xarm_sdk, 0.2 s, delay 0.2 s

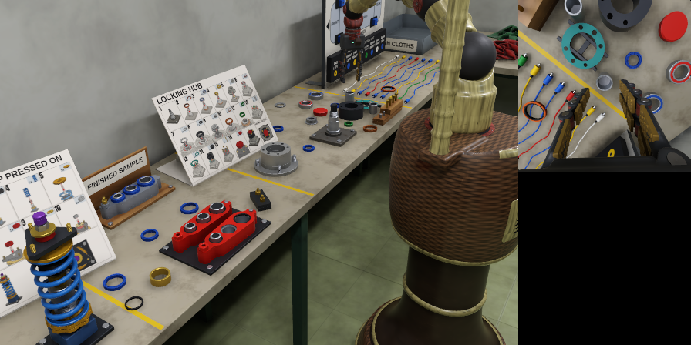R 751 -376 108, -1 3 -100, 52 85 2, 55. Base. Camera -621 1229 799, 69 -54 -48, -64 -77 -5
arm.set_servo_cartesian([751.0, -376.2, 108.3, 179.0, -1.5, 148.6])
arm.set_gripper_position(356)
base.move(0.0, 0.0, 0.0)

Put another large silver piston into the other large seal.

arm.set_servo_cartesian([751.3, -375.6, 81.8, 179.4, -0.8, 149.4])
